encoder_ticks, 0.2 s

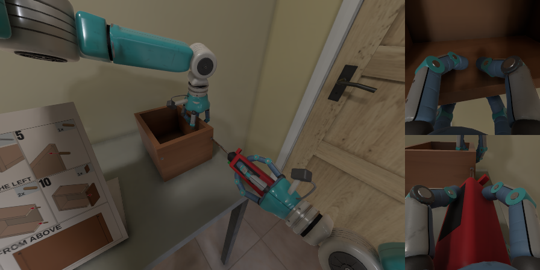R joints 45 26 -98 79 -94 -44 -76, 430 28 91, 56 83 2, 60 -40 -69, 35, tips 0 -25 122, 23 0 123, 0 23 123, -25 0 122. L joints 63 33 -70 67 61 -79 -30, 563 229 101, 13 17 -98, -21 97 14, 19, tips 0 15 122, 16 0 122, 0 -17 122, -18 0 123. Torso joints 580. Base. Head 22 35. Camera 158 33 371, 75 31 -58, 38 -93 0
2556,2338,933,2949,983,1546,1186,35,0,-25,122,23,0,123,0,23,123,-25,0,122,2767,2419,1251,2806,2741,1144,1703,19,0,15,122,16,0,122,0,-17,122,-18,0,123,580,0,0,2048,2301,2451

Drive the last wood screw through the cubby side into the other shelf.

2567,2316,945,2934,999,1563,1190,20,0,2,107,-15,0,97,0,-14,97,13,0,98,2767,2409,1253,2823,2754,1141,1711,4,0,-11,104,-17,0,95,0,19,94,18,0,95,580,0,0,2048,2300,2451
